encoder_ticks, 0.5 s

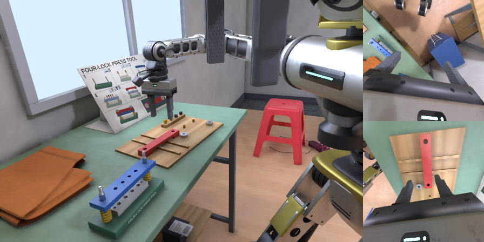R joints 114 77 -112 108 -84 90 -21, 389 -379 126, 0 1 -100, 78 -62 0, 56. L joints 153 37 -118 95 138 -101 50, 361 180 382, 0 0 -100, 0 100 0, 110. Torso joints 330. Base. Camera 462 421 424, -16 -91 -38, -98 20 -7
3346,2924,779,3280,1092,3073,1809,56,3788,2468,701,3130,3621,899,2619,110,330,0,0,2048

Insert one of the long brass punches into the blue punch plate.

3303,3050,791,3155,1032,3072,1568,56,3788,2468,701,3130,3620,899,2619,110,330,0,0,2048
